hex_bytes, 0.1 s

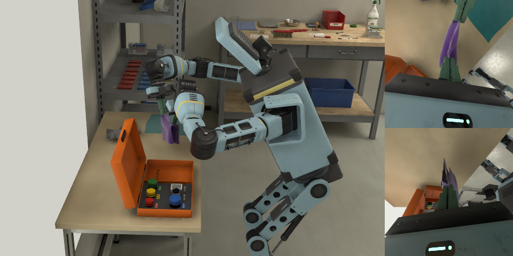R -109 883 2104, 22 88 -41, 87 1 49, 2. L -60 883 2008, -25 89 39, 87 3 50, 2. Base. Camera 1052, 1 41 91, 100 -3 0

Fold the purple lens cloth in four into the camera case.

7727D382E86880D870FAD7867967AB7DB80C891FFF800800800
